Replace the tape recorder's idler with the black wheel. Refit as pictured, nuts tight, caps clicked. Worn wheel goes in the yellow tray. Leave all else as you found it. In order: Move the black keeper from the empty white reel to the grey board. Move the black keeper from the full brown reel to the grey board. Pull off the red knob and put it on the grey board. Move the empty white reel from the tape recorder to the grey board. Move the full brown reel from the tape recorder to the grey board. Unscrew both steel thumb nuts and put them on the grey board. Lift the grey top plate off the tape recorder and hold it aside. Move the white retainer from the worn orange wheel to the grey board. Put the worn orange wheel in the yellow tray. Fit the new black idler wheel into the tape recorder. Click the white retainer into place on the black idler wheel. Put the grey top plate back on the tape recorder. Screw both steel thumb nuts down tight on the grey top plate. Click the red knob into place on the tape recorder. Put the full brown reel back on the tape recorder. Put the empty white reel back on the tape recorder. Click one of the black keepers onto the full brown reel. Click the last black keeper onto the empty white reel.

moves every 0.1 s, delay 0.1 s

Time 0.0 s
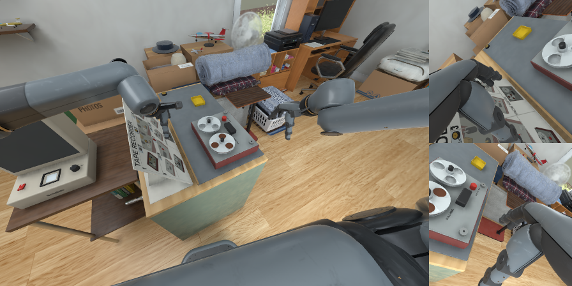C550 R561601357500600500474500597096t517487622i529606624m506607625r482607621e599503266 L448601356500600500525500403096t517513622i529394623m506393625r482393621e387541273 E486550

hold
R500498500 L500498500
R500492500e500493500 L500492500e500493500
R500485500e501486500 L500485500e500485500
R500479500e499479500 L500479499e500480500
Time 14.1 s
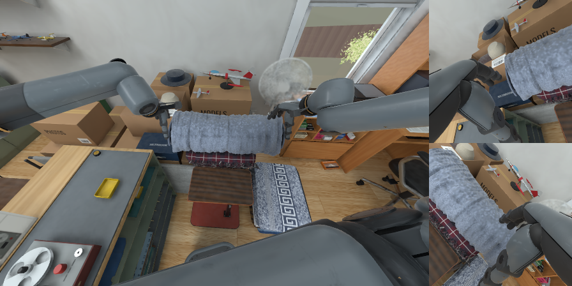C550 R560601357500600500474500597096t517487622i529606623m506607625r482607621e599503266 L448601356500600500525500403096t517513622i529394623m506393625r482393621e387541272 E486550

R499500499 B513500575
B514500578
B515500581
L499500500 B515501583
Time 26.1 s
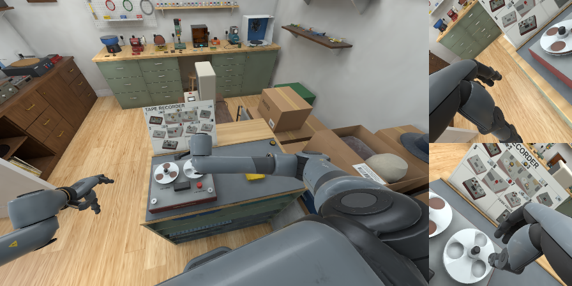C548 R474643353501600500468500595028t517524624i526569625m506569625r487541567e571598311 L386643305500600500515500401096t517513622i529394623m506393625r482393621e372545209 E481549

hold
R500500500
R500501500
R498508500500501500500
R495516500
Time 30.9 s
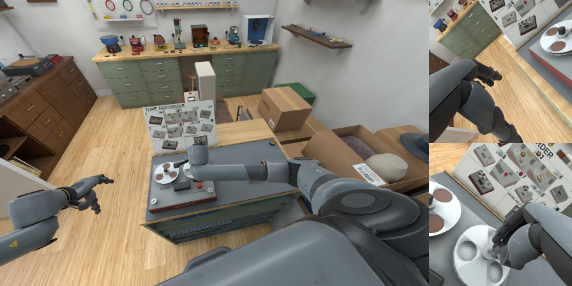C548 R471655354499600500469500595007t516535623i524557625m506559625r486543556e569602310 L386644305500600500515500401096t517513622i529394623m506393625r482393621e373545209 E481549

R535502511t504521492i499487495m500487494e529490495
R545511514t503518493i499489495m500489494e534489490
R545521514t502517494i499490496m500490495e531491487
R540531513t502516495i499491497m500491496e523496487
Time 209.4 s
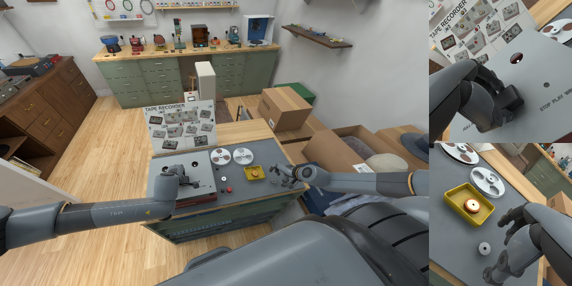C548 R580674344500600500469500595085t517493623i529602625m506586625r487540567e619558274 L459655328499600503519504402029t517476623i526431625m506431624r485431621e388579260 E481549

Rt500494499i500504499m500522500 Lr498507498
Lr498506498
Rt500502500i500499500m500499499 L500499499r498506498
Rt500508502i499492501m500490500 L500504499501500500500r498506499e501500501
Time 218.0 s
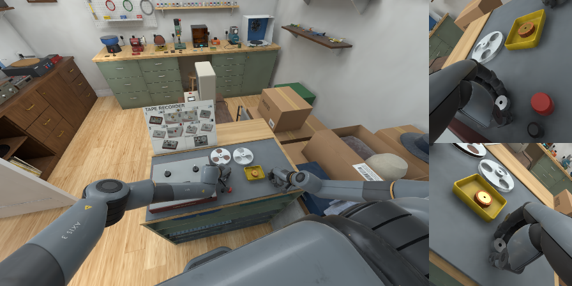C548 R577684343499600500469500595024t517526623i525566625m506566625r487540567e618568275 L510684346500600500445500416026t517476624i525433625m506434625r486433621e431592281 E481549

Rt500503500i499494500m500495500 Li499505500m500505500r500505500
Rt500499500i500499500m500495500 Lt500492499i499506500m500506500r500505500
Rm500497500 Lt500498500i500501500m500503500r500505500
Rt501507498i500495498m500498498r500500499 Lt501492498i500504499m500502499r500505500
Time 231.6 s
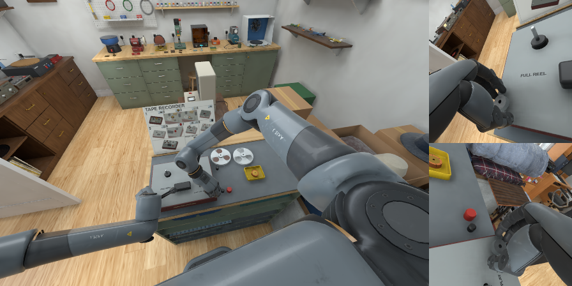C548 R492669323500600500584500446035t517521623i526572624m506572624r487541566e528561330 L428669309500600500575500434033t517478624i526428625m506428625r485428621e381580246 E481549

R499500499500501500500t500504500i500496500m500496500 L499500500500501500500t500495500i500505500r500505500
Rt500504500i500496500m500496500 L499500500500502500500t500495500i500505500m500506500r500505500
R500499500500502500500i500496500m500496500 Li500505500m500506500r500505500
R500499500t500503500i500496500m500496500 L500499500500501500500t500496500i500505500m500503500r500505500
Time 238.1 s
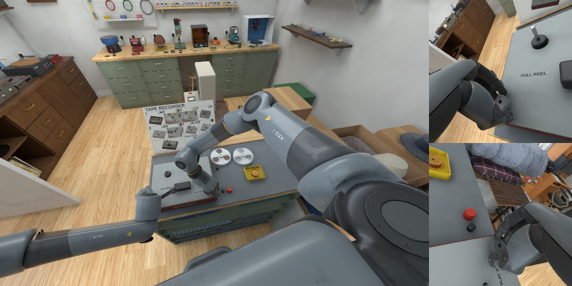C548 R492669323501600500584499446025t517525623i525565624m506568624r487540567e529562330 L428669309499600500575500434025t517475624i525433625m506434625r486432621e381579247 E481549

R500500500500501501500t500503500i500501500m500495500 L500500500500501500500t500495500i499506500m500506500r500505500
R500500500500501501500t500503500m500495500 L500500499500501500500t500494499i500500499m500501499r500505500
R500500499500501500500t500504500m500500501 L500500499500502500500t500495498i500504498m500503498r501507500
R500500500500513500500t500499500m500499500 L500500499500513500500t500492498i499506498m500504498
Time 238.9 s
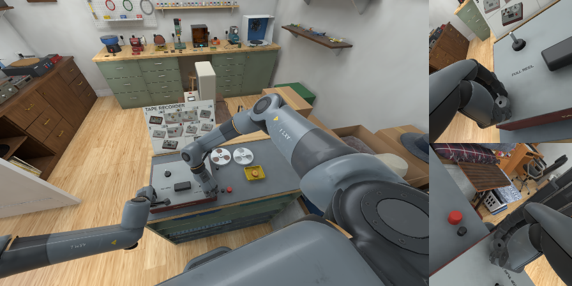C548 R492669323501600500542500409019t516529623i525565624m506563624r487540565e542564332 L428669309499600501529501404017t517471624i525437625m506437625r487443621e375568241 E481549

R501500500500556501500t502509498m500496499r500500497 L499500500499557499500m500503499
R501500500500556501500m500497499r500500497 L499500500500557499500
R501499499500556501500t503509498i500496499m500496499r500500497 L499500500500556499500
R501500499500557501500t503510498i500495499r500500497 L499500500500556500500
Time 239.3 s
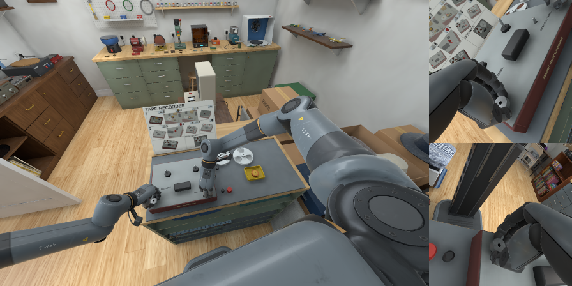C548 R492669323501600500460501409018t516529623i525564624m506562624r487540562e563565330 L428669309499600501446500416017t517471624i525437625m506438625r487443621e374561240 E481549

R501500499500556501500 L499500501499557500500e509503526
R501499498500556501500r500501497 L499500501499557500500
R501500498500556501500 L500500501499556500500
R500500498500557501500 L500500502499556500500
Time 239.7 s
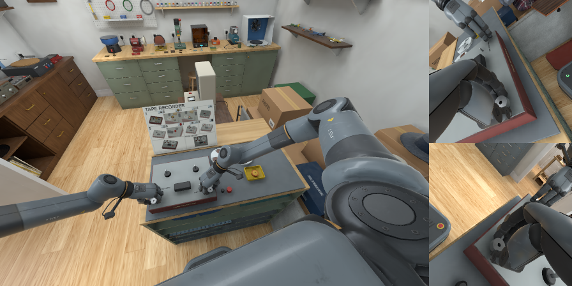C548 R492669323501600500404501471018t517530623i525565625m506562624r487541558e578561325 L428669309500600501401500486017t518471624i525437625m506437625r487443621e378562253 E481549

R500499497500557501500e498490502 L500501502499557500500
R499499498500556501500r500501499 L501500502499557500500
R499500498500556500500 L501500502500557500500e534501541
R499500498501556499500 L501500501500557500500
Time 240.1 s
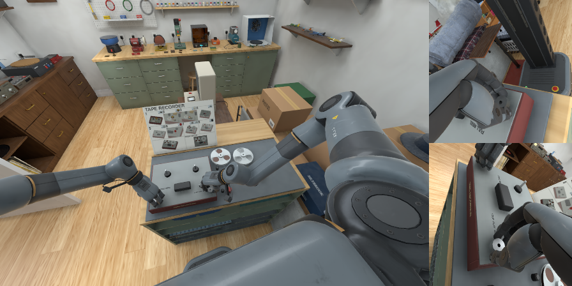C548 R492669323499600499416500554018t517529623i525564624m506561624r487542557e576562326 L428670309501600501425500566017t518471624i525437625m506438625r487443621e390564270 E481549

R499499498501556499500e482532502 L502500501500557501500
R499499498501556500500e476537500 L502500502500557501500
R499500498501556499500e472539498 L502500501500556501500t499489497
R499499498501543499500 L502500501500544501500
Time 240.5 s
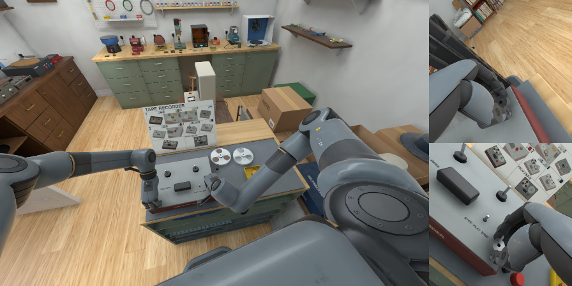C548 R492669323498600499486501599017t517529623i525564625m506561624r487542556e567577325 L428670309501600501501499600017t518470624i525437625m506437625r487443621e403561282 E481549

R499499498501520499500 L502500501499521500500
L502500501499506500500
Rt501508498m500498499r500501500
R499500499500500500500t501506498i500496499
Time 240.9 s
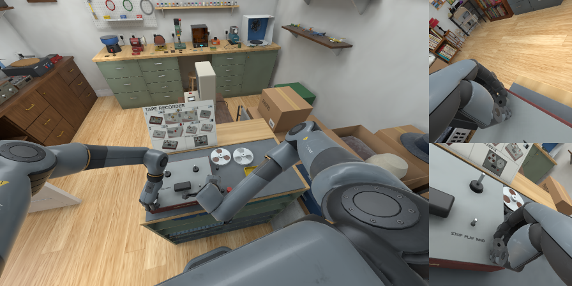C548 R492669323499600500515500599017t517530623i525565625m506562624r487542556e565581324 L428670309501600500530500595017t517470623i525436625m506437625r487443621e406560283 E481549

Rt501503499i500498499m500499499 L502500500501499500500t500495499i500503499m500502499
R499499500500499500500t501500500i500499500m500499500r500499500 Lt500501500i500501500m500501500
Rt500499500i500501500m500501500 L501500500500499500500i500499500m500499500r500499500
R499500500500499500500t500498500i500501500m500501500 L501500500500499500500t500502500i500499500m500498500r500498500
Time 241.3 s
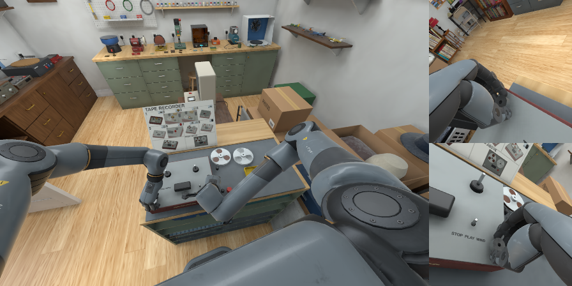C548 R492669323500600500514500599019t517529623i525566625m506563625r486542556e565581324 L428670309500600500530500596019t517471624i525435625m506436625r487443621e406560283 E481549

R499500500500486500500t500498500i500502500m500502500 L501500500500487500500t500502500i500498500m500497500r500497500
R500500500500465500500t500497500i500503500m500503500e516474505 L501500500501465500500t500503500i500497500m500497500r500496500
R501500500500451500500t500494500i501507500m500510500r500499504 L500500500501450500500t500507500i501492500m500492500r499489500
R501499500500446500500i500505500r500499505e524461502 L499500500500445499500r499489500
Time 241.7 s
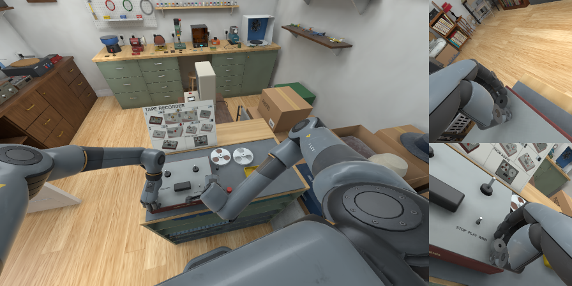C548 R491669323500600500479500598025t517526623i525568625m506566625r487542556e570572326 L428670309500600501495499600025t517474624i525432625m506433625r486440621e400563279 E481549

R501499499499444501500m500506500r500499505 L498500499500444499500i500496500r499489500
R501500500499443501500m500501500r500499506e516469498 L498500499501444500500e468501469
R501500500500443500500r500500505 L499500499501444500500
R501500500499444500500r500500504 L500500499500443499500
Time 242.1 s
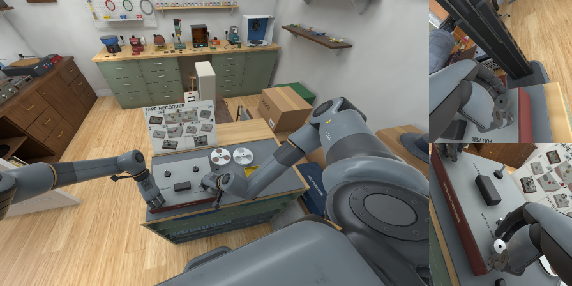C548 R491669323500600500412499548035t517522623i526573625m506573625r487540564e577559326 L428670309499600501421499562036t517479624i526427625m506427625r485428621e387564266 E481549

R502500501499444500500 L500500499501443499500
R503501501499444499500r500500501 L499500499501443500500
R502500502499444499500 L500500499501444499500
R500500502499444500500 L500500499501444499500
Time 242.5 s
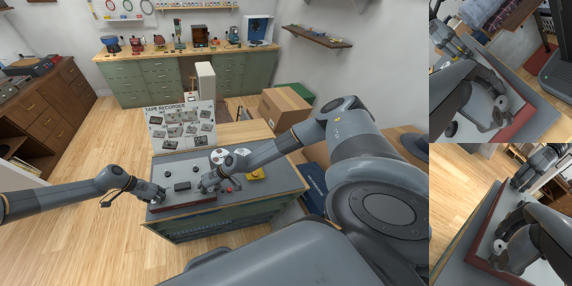C548 R492669323500600500406501465035t517521623i526573625m506573625r487540566e576563326 L428670309499600500402499480036t517479624i526427625m506427625r485427621e376563248 E481549

R499500501499444500500 L500499500501443500500
R499500501499444500500 L500499500501443500500
R499499501500444499500 L501499499501444500500e497504488
R499499501500443499500 L501500498501444500500
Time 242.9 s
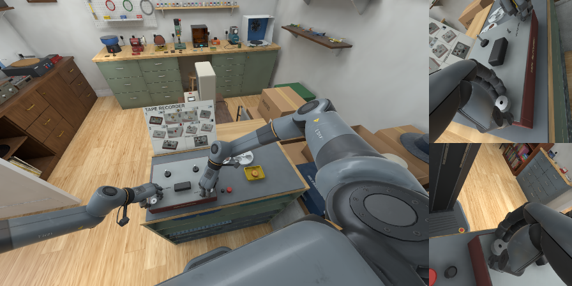C548 R492669323499600500465500406035t517521623i526573625m506573625r487540566e558566330 L428669310500600500451500413036t517479624i526427625m506427625r485427621e374561239 E481549

R499500500500443499500 L501500498501444501500e503519502
R498500500500444499500 L501499499500443501500
R498500500500444499500 L501499500500443501500e513531517
R499500500500444499500 L502500499500444501500
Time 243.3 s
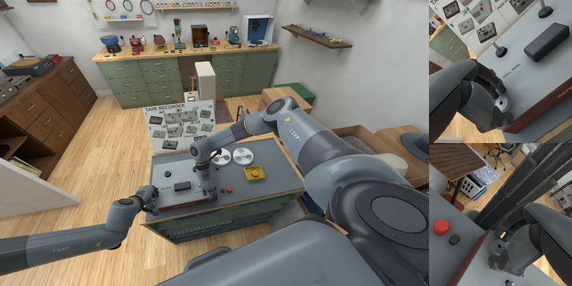C548 R492669323500600500548500412035t517521623i526573625m506573625r487540566e538565331 L428669309501600500535499406036t517479624i526427625m506427625r485427621e377572243 E481549

R499500500501457499500 L502500499500457502500e516528518
R499500499501479499500 L502500498500479502500
hold
L501499500
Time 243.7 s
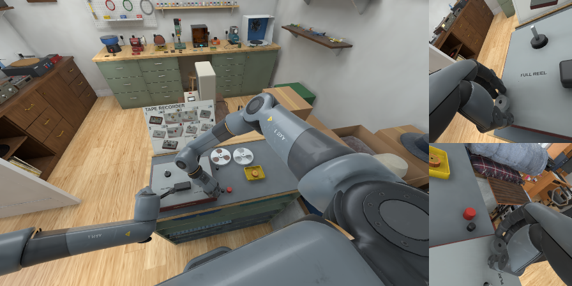C548 R492669323500600501585500447035t517521623i526573625m506573625r487540566e530563330 L428669309500600500576500435036t517479624i526427625m506427625r485427621e381579247 E481549

R500500500500500500500
hold
Rt500504500i499495500m500495500 Lt500494500i499506500m500506500r500505500
R500499500500501500500 L500500500500501500500
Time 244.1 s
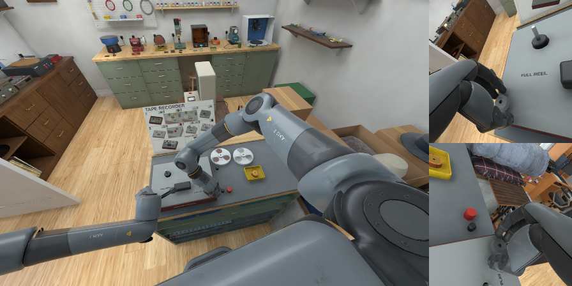C548 R492669323500600501585500447034t517522623i526572625m506572625r487540566e530563330 L428669309499600500576500435034t517479624i526428625m506428625r485428621e381579247 E481549

Rt500504500i499494500m500495500 Li499506500m500506500r500505500
R500500499500501500500t500503500i499494500m500495500 L500500500500501500500t500495500i499507500m500506500r500506500
R500500499500502500500t500503500i499494500m500495500 L500499500500502500500i499506500m500506500r500505500
Rt500503500i499494500m500495500 Lt500496500i500502499m500506499r500506500
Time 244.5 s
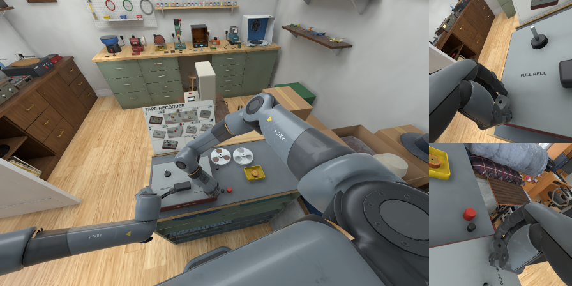C548 R492669323501600501583500445022t517526623i525565625m506565625r487540566e530563330 L428669309499600500574500433020t517472624i525435626m506436625r486435621e381579247 E481549

R500500500500501500500t500503501i500499500m500495500 L500500500500501500500t500499500i500504499m500502499r501507500
R499500500500501500500t500501500m500500499 L500500499500501500500t500495498i500506498r501507500
R499500500500513500500t500503499i500495499m500498499e505501501 L500500499500513500500t500491497i499508498m500503498
R500500500500533501500t501506498i499493498m500497498r500500497 L500500500500533500500t500489497i499508498
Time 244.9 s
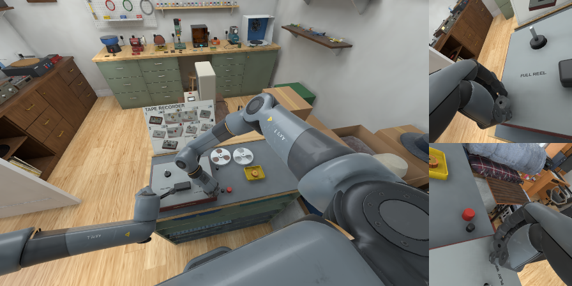C548 R492669323501600501578500438020t517528624i525565625m506563624r487540566e531563330 L428669309499600500568500427019t517471623i525436625m506436625r487443621e380577246 E481549

R500500500500548501500 L500500500500548499500e485469483
R500500500500554501500t501506499m500497499r500500497 L500500500500555499500t501490498
R500500500500555501500t501507498i499493498m500497499r500500497 L499500500500556500500
R500500501499556501500t501508498r500500497 L499500500500557500500e494476494
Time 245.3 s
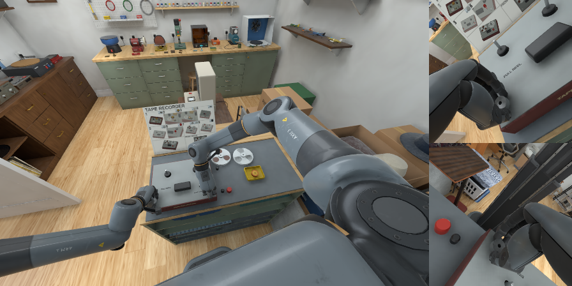C548 R492669323501600501511501401018t517528623i525563625m506562624r487540563e548566332 L428670309499600500497500400018t516472623i525437625m506437624r487444621e374565239 E481549

R500500501499556501500t501509498m500497499 L499500500500557499500
R501500500500555500500r500500497 L499500500499557499500
R501500500500555500500 L499500501499557499500
R501500500500556501500r500501497 L499500501499557500500
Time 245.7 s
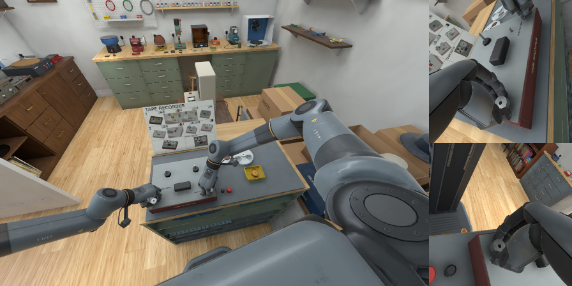C548 R492669323501600499432500426018t516528623i525563625m506562624r487541559e569566328 L428670309499600501422500438018t517472624i525437625m506437624r487444621e374561242 E481549

R501500500501556501500 L499500501500556500500
R501500500501556501500 L499501502499556500500
R500500499500555501500i499493498r500501499 L500501502499557500500
R499500499500555501500e491486506 L500500502499557500500
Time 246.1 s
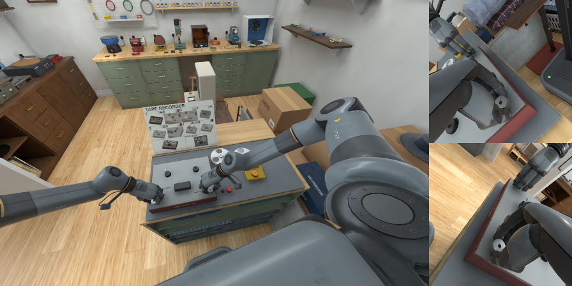C548 R491669323500600499400500504018t516529623i525563625m506562624r487542557e578560325 L428670309500600501402500518018t517472624i525437625m506437624r487444621e381564257 E481549

R499499499500556500500 L500500502499557500500
R501500499501556499500e496518500 L501500502500557500500
R501500498501555499500 L501500502500557501500
R501500498501555499500e485536499 L502500501500556501500
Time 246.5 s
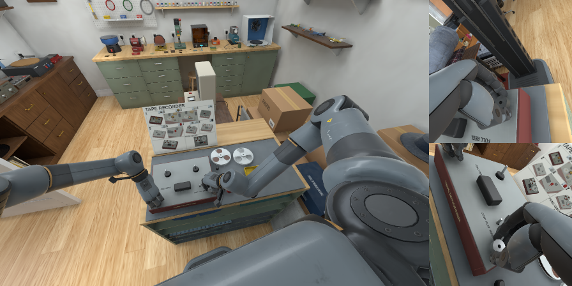C548 R492669323499600498438500579018t516528623i525563625m506562624r487542557e576566326 L428670309501600501450500587018t517471624i525437625m506437624r487444621e394565273 E481549

R500500498501555499500e476537500 L502500501500556501500
R500500498501555499500 L502500501500557501500
R500500498501542499500e478532496 L502500501499544501500
R500500497501520499500 L502500501499521501500e513494509
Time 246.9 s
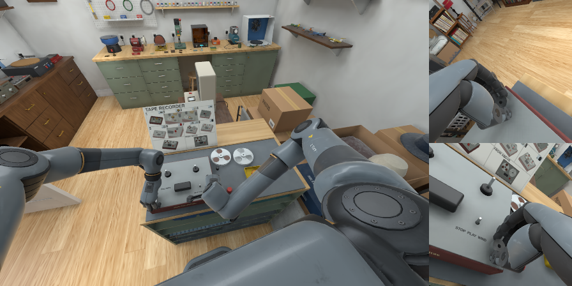C548 R492669323499600499511501599018t517528623i525563625m506562624r487542557e566581324 L428670309501600500525499597018t517471623i525436625m506437624r487444621e405561282 E481549

L502500501500506500500
hold
hold
Rt500504499i500496499m500499500 Lt501495499i500504499m500501500
R500500498500498500500t500499500i500499500m500499500 L501500500500499500500t500501500i500501500m500501500
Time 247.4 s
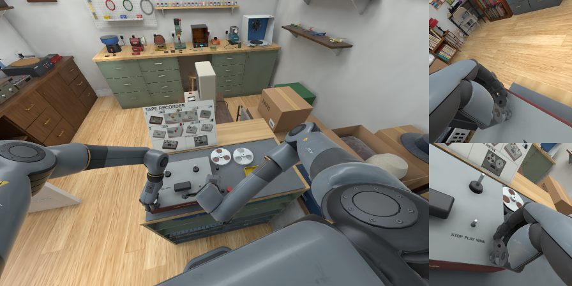C548 R492669323499600500516500599018t517529623i525563625m506562624r487542557e565582324 L428670309501600500530500595018t517471623i525436625m506437624r487444621e406560283 E481549

Ri500501500m500501500 Li500499500m500499500r500499500
R499500499499494500500t500498500i500501500m500502500 L501500500500495500500t500502500i500499500m500498500r500498500
R499500499499475500500t500498500i500502500m500503500 L501500500500476500500t500502500i500498500m500497500r500497500
R499500499500455500500t500497500i500502500m500503500e519469505 L500500500501456500500t500503500i500497500m500497500r500496500
